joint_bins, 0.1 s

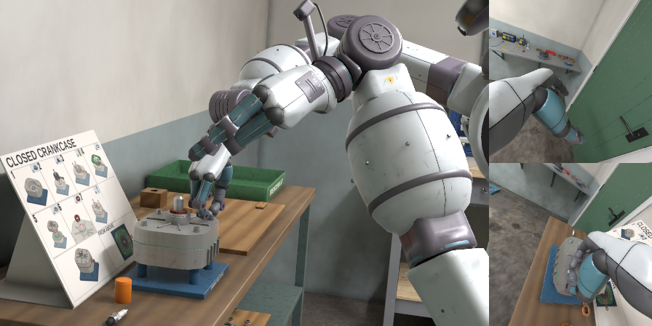R joints 136 34 -119 106 110 -33 -15, 678 28 983, 0 0 -100, 26 96 0, 1, tips 22 42 132, 27 71 135, 9 56 78. L joints 37 56 33 139 25 -115 108, 531 590 1232, 79 5 -61, 9 -100 4, 68, tips 21 2 153, 21 -118 155, 9 -54 93. Torso joints 439. Base. Camera 272 1553 1380, 21 -96 -17, -97 -23 7

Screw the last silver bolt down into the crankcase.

118 127 138 119 142 113 95 25 128 130 128 128 127 129 128 128 129 126 127 129 128 127 129 127 145 128 128 128 128 128 128 128 128 128 130 128 128 128
